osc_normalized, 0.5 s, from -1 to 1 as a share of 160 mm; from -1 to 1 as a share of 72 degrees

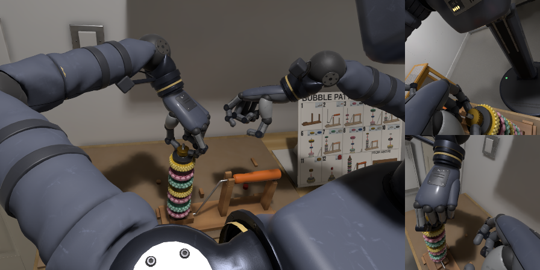R 443 -41 286, -22 39 -89, 87 50 0, 18, tips 17 23 107, 17 70 108, 6 43 74, -10 41 65, -21 39 60. L 442 88 247, -1 -1 -100, 78 63 -1, 10, tips 19 -29 107, 18 -64 108, 7 -44 63, -10 -42 56, -22 -42 51. Base. Camera -45 266 670, 74 -33 -58, -33 -94 11

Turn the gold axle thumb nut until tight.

[0.000, 0.000, 0.000, 0.000, 0.000, 0.000, 0.61, 0.000, 0.000, 0.000, 0.000, 0.000, 0.000, 0.000, 0.000, 0.000, 0.000, 0.000, 0.000, 0.000, 0.000, 0.000, -0.015, 0.000, 0.006, -0.001, 0.004, -0.597, 1.00, 0.000, 0.000, 0.000, 0.000, 0.000, 0.000, 0.000, 0.000, 0.000, 0.000, 0.000, 0.000, 0.000, 0.000, 0.000, 0.000, 0.000, 0.000]
